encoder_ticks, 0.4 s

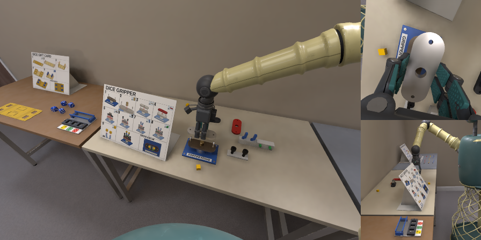R joints 130 28 50 118 -64 -60 -6, 619 -51 130, 1 0 -100, 97 -22 1, 51. Torso joints 599. Base. Camera 134 7 606, 76 7 -65, 9 -100 0
3532,2367,2619,3394,1316,1366,1977,51,599,0,0,2048

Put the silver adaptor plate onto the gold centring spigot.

3535,2376,2610,3423,1306,1375,1992,43,599,0,0,2048
